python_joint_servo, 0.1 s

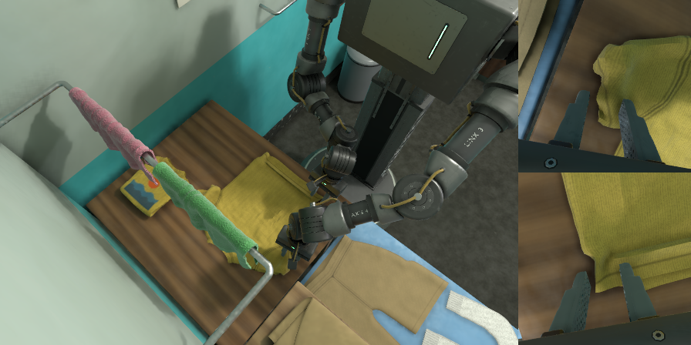R joints 17 -2 -70 86 40 -93 28, 387 25 788, 22 -5 -97, 1 -100 5, 32. L joints 61 3 -90 46 -57 -27 138, 605 88 791, 21 1 -98, 22 -98 4, 32. Torso joints 861. Base. Camera 854 218 1882, -32 -33 -89, -68 73 -2
right.servo_j([0.289, -0.033, -1.215, 1.509, 0.702, -1.622, 0.485])
right.gripper.move(0.032)
left.servo_j([1.062, 0.057, -1.577, 0.807, -1.003, -0.465, 2.408])
left.gripper.move(0.032)
torso.move(0.861)
base.move(0.000, 0.000, 0.000)

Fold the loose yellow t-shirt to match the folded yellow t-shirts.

right.servo_j([0.286, -0.036, -1.222, 1.487, 0.702, -1.601, 0.491])
left.servo_j([1.046, 0.041, -1.579, 0.765, -0.972, -0.470, 2.404])
